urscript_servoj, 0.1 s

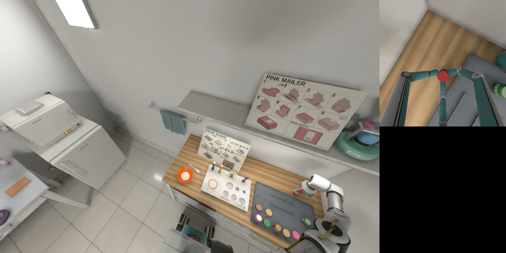R joints 81 54 -113 31 -75 54 -17, 639 -685 73, 19 -23 -96, -98 6 -21, 24, tips 0 -17 199, 16 10 199, -17 11 199. Torso joints 439. Base. Camera 55 16 1162, 62 25 -74, 36 -93 -1
servoj([1.4162, 0.9471, -1.9689, 0.5481, -1.3146, 0.9484, -0.2908])
rq_move(219)
set_thumb([0.000, -0.017, 0.199])
set_index([0.016, 0.010, 0.199])
set_middle([-0.017, 0.011, 0.199])
set_torso([0.439])
set_base([0.000, 0.000, 0.0000])

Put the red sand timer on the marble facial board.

servoj([1.4370, 0.9584, -1.9716, 0.5676, -1.3246, 0.9602, -0.2922])
rq_move(241)
set_thumb([0.000, -0.005, 0.195])
set_index([-0.001, -0.001, 0.193])
set_middle([0.000, 0.000, 0.192])
set_base([0.000, 0.000, 0.0002])
